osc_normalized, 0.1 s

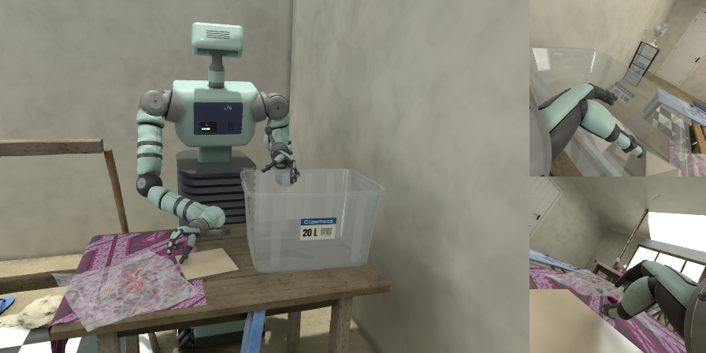R 582 -184 644, 65 -40 -65, 33 -62 71, 24, tips 12 14 104, 13 65 105, 5 37 62. L 480 142 841, 62 -65 -44, -66 -74 15, 81, tips 13 10 103, 18 -89 104, 3 -89 105. Camera 1529 -192 1109, -93 26 -24, 26 97 2

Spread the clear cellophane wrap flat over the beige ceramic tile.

[0.020, -0.043, -0.009, -0.029, 0.000, 0.002, 0.51, -0.001, 0.023, 0.000, 0.000, -0.012, 0.000, 0.000, 0.000, 0.000, 0.000, 0.000, 0.000, 0.000, 0.000, 0.000, -1.00, 0.000, 0.000, 0.000, 0.000, 0.000, 0.000, 0.000, 0.000, 0.000]
